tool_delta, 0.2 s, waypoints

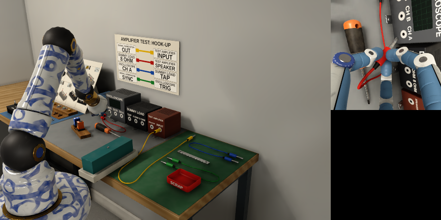R -292 530 1383, 15 66 73, 92 -36 15, 9, tips 0 -13 146, 8 4 144, -13 8 146. Base. Camera 631, 0 35 94, 100 1 0

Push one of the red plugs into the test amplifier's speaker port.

R445525439488492511491t500504498i500500500m505495497 B499501500
